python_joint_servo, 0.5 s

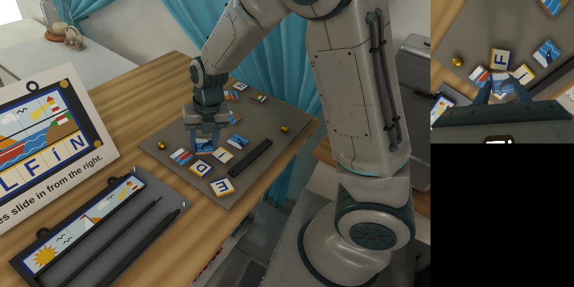R joints -7 25 -27 124 19 35 17, 451 -115 65, 0 -1 -100, -77 -63 0, 49. Torso joints 474. Camera 189 395 626, 29 -66 -70, -87 -48 9
arm.servo_j([-0.115, 0.439, -0.467, 2.157, 0.329, 0.610, 0.299])
arm.gripper.move(0.049)
torso.move(0.474)

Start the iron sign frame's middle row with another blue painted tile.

arm.servo_j([-0.155, 0.461, -0.290, 2.133, 0.238, 0.567, -0.110])
arm.gripper.move(0.041)
torso.move(0.473)
